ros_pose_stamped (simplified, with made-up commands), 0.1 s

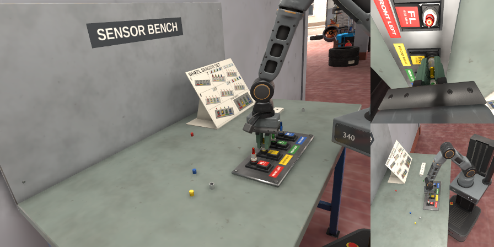R 332 -229 53, 0 0 -100, 63 -78 0, 13. Base. Camera 794 404 435, -28 -90 -34, -93 34 -13
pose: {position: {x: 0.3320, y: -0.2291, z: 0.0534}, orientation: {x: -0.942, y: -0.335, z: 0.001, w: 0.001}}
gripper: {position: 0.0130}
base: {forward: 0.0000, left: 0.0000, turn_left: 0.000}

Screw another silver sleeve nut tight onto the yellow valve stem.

pose: {position: {x: 0.3321, y: -0.2292, z: 0.0534}, orientation: {x: -0.984, y: -0.179, z: 0.001, w: 0.001}}
gripper: {position: 0.0000}
